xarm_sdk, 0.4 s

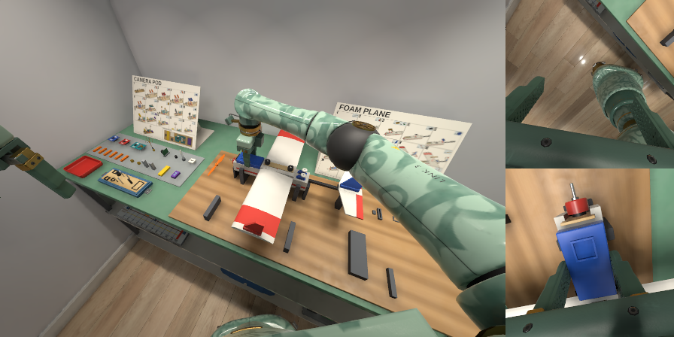R 610 -66 134, 0 0 -100, 87 -50 0, 49. L 365 342 330, 0 0 -100, 0 -100 0, 110. Base. Head -8 46. Camera 150 -11 562, 69 -10 -72, -14 -99 0
right.set_servo_cartesian([609.9, -65.9, 133.8, 179.7, 0.1, 60.0])
right.set_gripper_position(380)
left.set_servo_cartesian([365.1, 341.7, 329.8, 179.8, 0.0, 0.2])
left.set_gripper_position(850)
base.move(0.0, 0.0, 0.0)
head.move(-7.9, 46.1)

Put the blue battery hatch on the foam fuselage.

right.set_servo_cartesian([609.3, -66.6, 133.3, 179.8, 0.1, 60.0])
right.set_gripper_position(465)
left.set_servo_cartesian([365.1, 341.6, 329.7, 179.8, 0.0, 0.2])
